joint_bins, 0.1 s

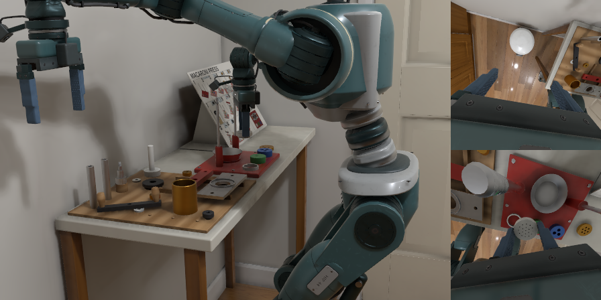R joints 102 48 -112 135 -94 75 -121, 310 -158 121, 1 0 -100, 46 -89 1, 47. L joints 114 -5 94 82 66 91 103, 421 509 301, 0 0 -100, 0 -100 0, 110. Torso joints 352. Base. Camera -170 1225 455, 35 -90 -26, -93 -36 -3

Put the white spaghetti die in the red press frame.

119 119 124 128 114 125 135 85 128 128 128 128 128 128 128 255 128 128 128 128
